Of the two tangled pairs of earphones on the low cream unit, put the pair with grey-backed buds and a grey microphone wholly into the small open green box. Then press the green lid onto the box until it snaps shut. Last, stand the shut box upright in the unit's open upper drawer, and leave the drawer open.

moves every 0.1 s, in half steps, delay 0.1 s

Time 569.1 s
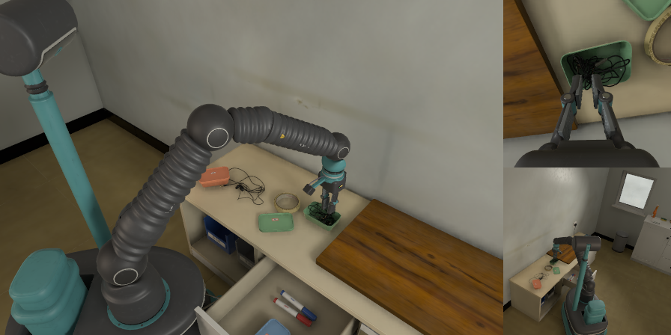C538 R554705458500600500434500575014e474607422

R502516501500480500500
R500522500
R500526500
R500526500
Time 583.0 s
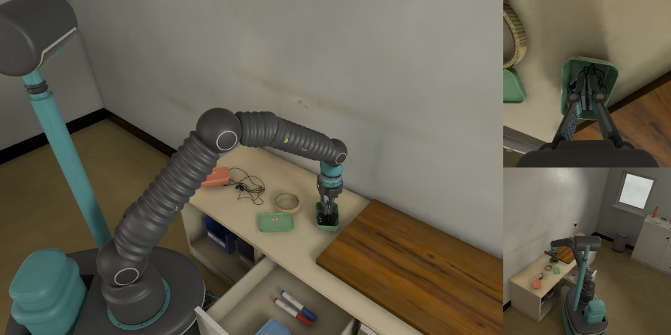C538 R555714464500600500600500509001e478611427

hold
hold
hold
hold
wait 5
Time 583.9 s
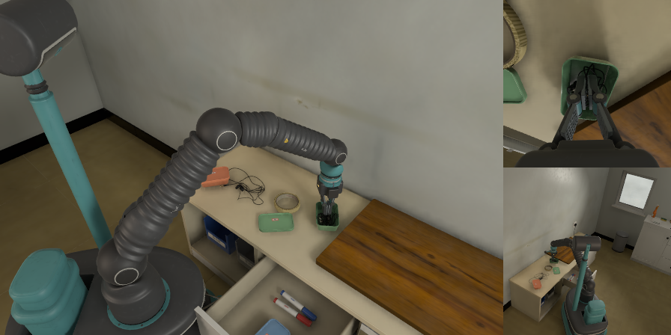C538 R555714464500600500600500509001e478612427

hold
hold
hold
hold
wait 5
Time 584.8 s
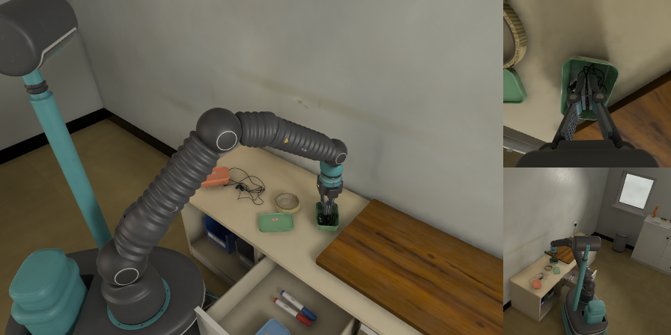C538 R555714464500600500600500509001e478612427

hold
hold
hold
hold
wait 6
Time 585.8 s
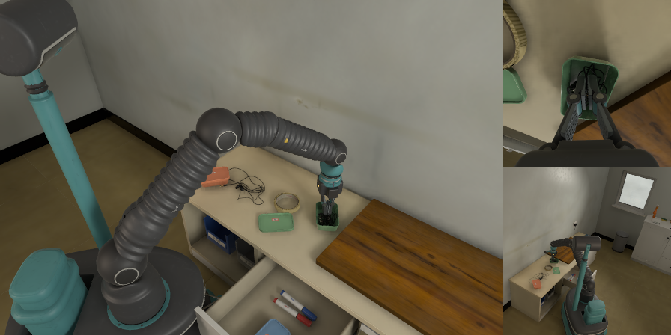C538 R555714464500600500600500509001e478612427

hold
hold
hold
hold
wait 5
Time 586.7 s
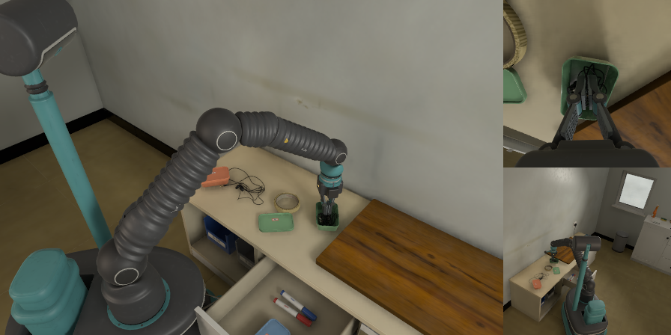C538 R555714464500600500600500509001e478612427

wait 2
R498504499
R497506500500500500511
R497506500
hold
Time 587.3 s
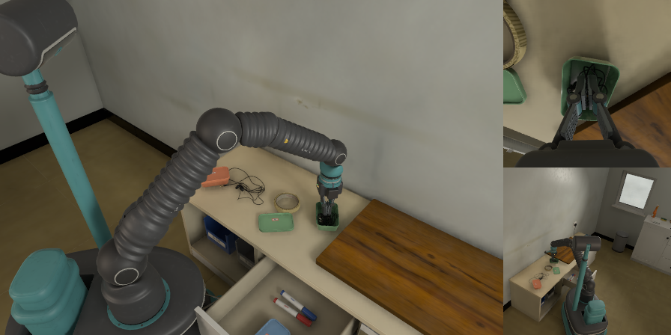C538 R555715464500600500600500509001e478612427

hold
hold
hold
R500498500
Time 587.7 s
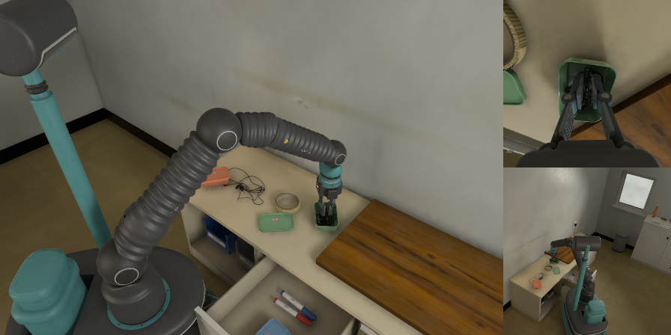C538 R554716464500600500600500509012e478612427

R500486500
R500474500
R500466500
R500466500
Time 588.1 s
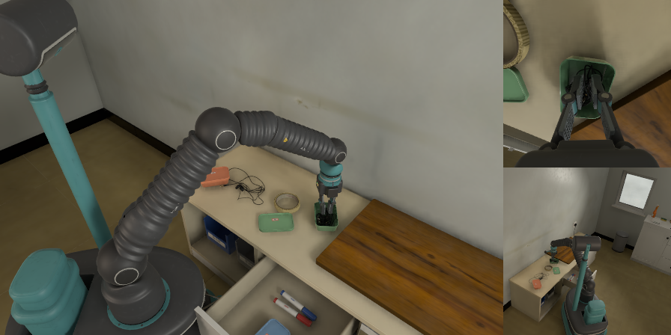C538 R554713464500600500600500509012e477611426

R498464499
R496462499500500500540
R488462499500496500540
R481468498500488500540
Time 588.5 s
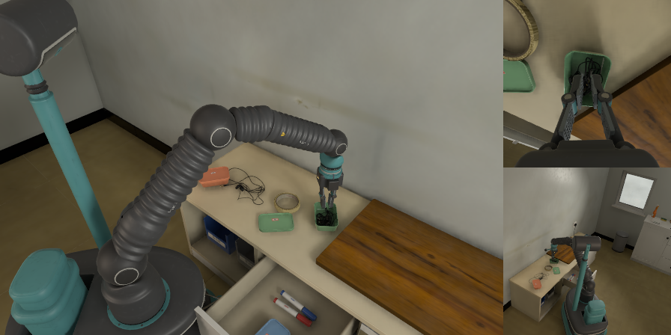C538 R554705464500600500600500509012e475608425

R472482496500478500540
R466496494500468500540
R462506494500464500540
R462508494500462500540
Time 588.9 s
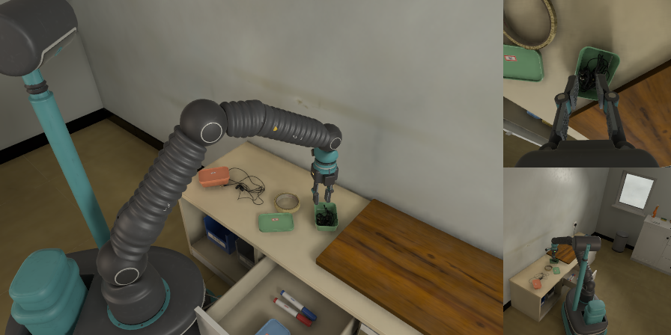C538 R549701464500600500597500524035e470604424

R462508494499462502535
R462508494499462502500
R462506494500462500500
R462506494500462500500
